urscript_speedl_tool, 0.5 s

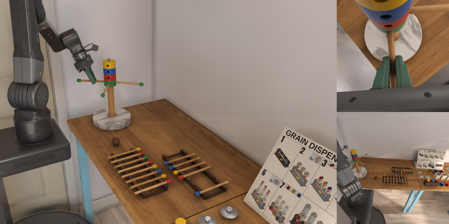R -345 584 1519, 40 91 -2, -5 0 -100, 9. Camera 800, 1 44 90, 100 -2 0

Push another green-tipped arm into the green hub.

speedl(in_tool([0.001, 0.000, 0.000, 0.00, 0.00, 0.00]), a=5)
rq_move(196)
